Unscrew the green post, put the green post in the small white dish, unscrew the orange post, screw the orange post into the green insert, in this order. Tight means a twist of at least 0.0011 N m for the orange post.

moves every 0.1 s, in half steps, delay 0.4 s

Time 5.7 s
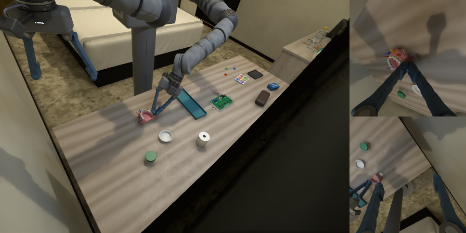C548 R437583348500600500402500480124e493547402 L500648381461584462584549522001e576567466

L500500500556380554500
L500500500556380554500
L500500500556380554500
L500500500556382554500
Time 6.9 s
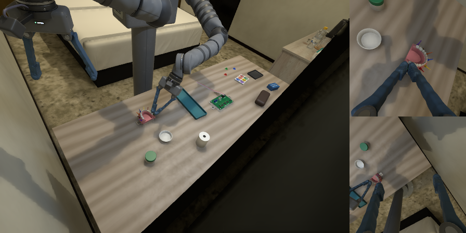C548 R437583348500600500402500480124e493547402 L500647381461584462410474535001e573589474

L497500501556380554500
L498500499556382554500e471538513
L498500499556382554500e483520507
L500502500556382554500e492510503
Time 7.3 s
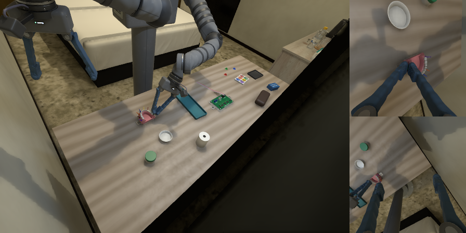C548 R437583348500600500402500480124e493547402 L500647381461584462420448469001e570595476

L500502500556380554500e495506502
L500502500547402546500e496504500
L500502500529438528500
hold
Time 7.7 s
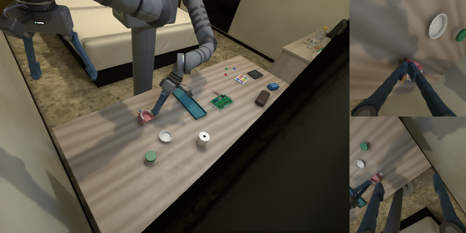C548 R437583348500600500402500480124e493547402 L500647381461584462480452415001e565602478

hold
hold
hold
L498502499500500500510
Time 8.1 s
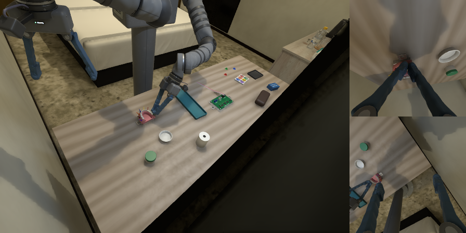C548 R437583348500600500402500480124e493547402 L500647381461584462545481413001e565603479

L500502500500500500506
hold
hold
hold
